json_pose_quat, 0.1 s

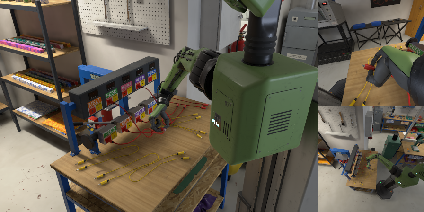R 98 -530 153, -9 63 -77, 99 16 1, 3, tips 18 34 106, 20 58 107, 6 45 62, -10 43 55. Base. Camera 445 464 855, -28 -84 -47, -94 34 -3
{"arm": {"position": [0.098, -0.530, 0.153], "rotation": [0.253, -0.610, -0.718, -0.221], "gripper": 0.003, "thumb": [0.018, 0.034, 0.106], "index": [0.020, 0.058, 0.107], "middle": [0.006, 0.045, 0.062], "ring": [-0.010, 0.043, 0.055]}, "base": [0.000, 0.000, 0.000]}

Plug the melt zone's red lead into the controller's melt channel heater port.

{"arm": {"position": [0.134, -0.536, 0.145], "rotation": [0.237, -0.638, -0.699, -0.220], "gripper": 0.000, "thumb": [0.021, 0.054, 0.094], "index": [0.023, 0.039, 0.094]}, "base": [0.000, 0.000, 0.001]}
